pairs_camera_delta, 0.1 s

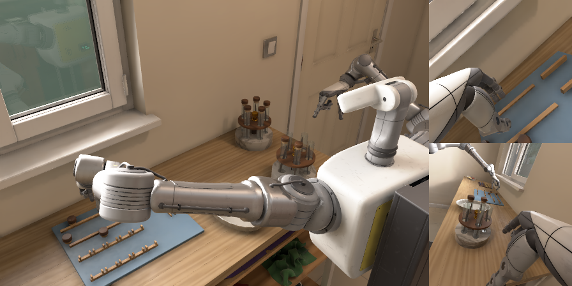R 465 -110 1601, -11 97 21, -97 -6 -23, 73, tips 9 -10 133, 16 112 134, 7 47 80, -11 43 71. L -383 191 1281, 2 84 54, 51 45 -73, 43, tips 14 -21 134, 26 -80 136, 7 -80 135, -11 -43 71. Base. Camera 1799, -1 -84 -54

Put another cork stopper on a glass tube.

R: position x=+0 y=+0 z=+0 grip=+1 thumb thumb_x=+0 thumb_y=+0 thumb_z=+0 index index_x=+0 index_y=+0 index_z=+0 middle middle_x=+0 middle_y=-1 middle_z=+0 ring ring_x=+0 ring_y=+0 ring_z=+0 | L: position x=-57 y=+19 z=-1 rotation rx=-0.1 ry=-6.0 rz=-3.1 grip=+1 thumb thumb_x=+0 thumb_y=+0 thumb_z=+0 index index_x=+0 index_y=+0 index_z=+0 middle middle_x=+0 middle_y=+0 middle_z=+0 ring ring_x=+0 ring_y=+0 ring_z=+0 | base forward=+0 left=+0 turn_left=+0.0
